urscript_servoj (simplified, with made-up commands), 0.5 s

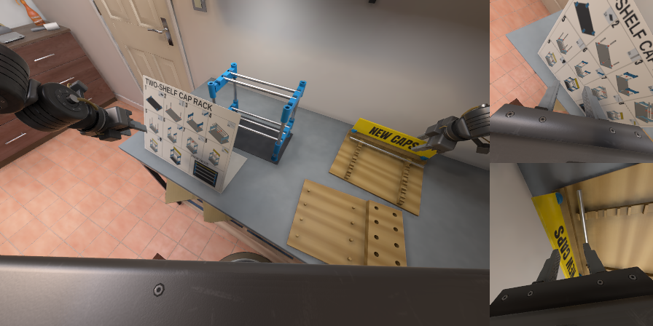R joints 106 69 -123 73 -49 2 38, 591 -667 125, 42 -12 -90, -76 50 -42, 44. L joints 120 64 -111 135 -69 -18 -9, 515 356 243, 57 -7 -82, 17 -97 19, 44. Torso joints 726. Base. Head 1 54. Camera 141 2 613, 57 1 -82, 2 -100 0
right: servoj([1.8550, 1.2025, -2.1518, 1.2703, -0.8571, 0.0273, 0.6613])
right: rq_move(153)
left: servoj([2.1021, 1.1173, -1.9400, 2.3534, -1.2053, -0.3152, -0.1507])
left: rq_move(154)
set_torso([0.726])
set_base([0.000, 0.000, 0.0000])
set_head([0.0246, 0.9505])

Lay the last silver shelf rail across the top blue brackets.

right: servoj([1.6351, 1.1588, -2.0900, 1.2953, -0.6264, 0.0325, 0.7325])
right: rq_move(222)
left: servoj([2.1025, 1.1178, -1.9400, 2.3545, -1.2057, -0.3154, -0.1500])
set_base([0.000, 0.000, -0.0001])
